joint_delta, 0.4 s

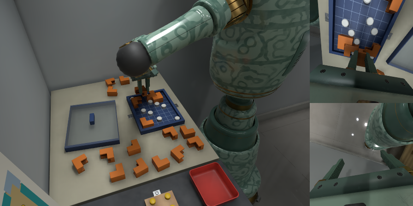R joints -9 58 -45 122 65 -89 79, 131 -282 696, -26 4 -96, 3 100 3, 110. L joints 57 70 -81 124 88 -88 53, 338 305 829, 0 -1 -100, 50 87 -1, 22. Torso joints 334. Base. Camera -202 898 1410, 48 -60 -64, -78 -63 0

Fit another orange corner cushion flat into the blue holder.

R500500500500500499500500 L457569490541447556455497 B500500500
